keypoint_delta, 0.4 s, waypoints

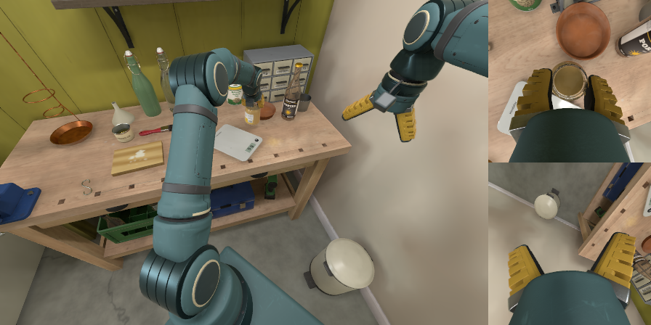R 302 284 348, 0 100 0, -80 0 60, 87. L 41 477 759, 10 86 49, 98 1 -21, 48. Camera 617, 0 76 65, 100 0 0

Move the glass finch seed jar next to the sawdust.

R500500500 L603502414510500485535500502
